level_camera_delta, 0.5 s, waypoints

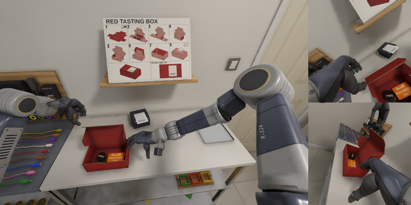R -77 551 352, -26 97 -5, -91 -22 36, 96, tips 15 -9 124, 21 102 125, 4 102 125, -13 103 121, -27 99 105. L -327 378 404, 13 98 13, 5 12 -99, 38, tips 15 -20 124, 21 -73 125, 4 -74 125, -13 -73 122, -27 -76 109. Base. Head -7 36. Camera 1476, 0 58 81, 100 0 0

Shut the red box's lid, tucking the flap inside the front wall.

R503509525506447508500t500500500i500500500m500500500r500500500l499503498 L579498519494495509501t500500500i500499500m500499501r500500500l499500500 B500500500
